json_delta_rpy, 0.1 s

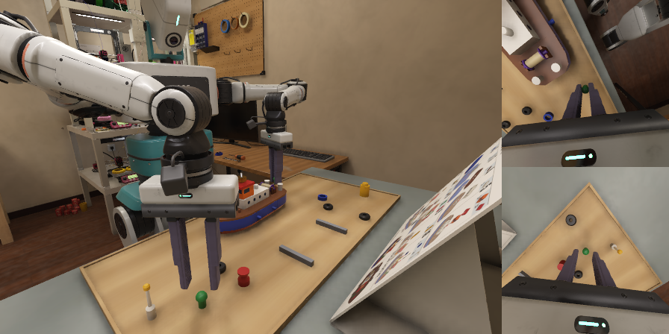R 554 -270 883, 0 0 -100, -79 -62 0, 35. L 352 199 873, 1 0 -100, -93 37 -1, 17. Base. Camera 837 -449 1161, -65 70 -29, 74 67 -3

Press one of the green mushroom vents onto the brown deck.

{"left": {"position": {"x": 2.0, "y": -16.3, "z": 16.9}, "rotation": {"roll": -0.3, "pitch": 0.3, "yaw": 0.5}, "grip": 0.00}}
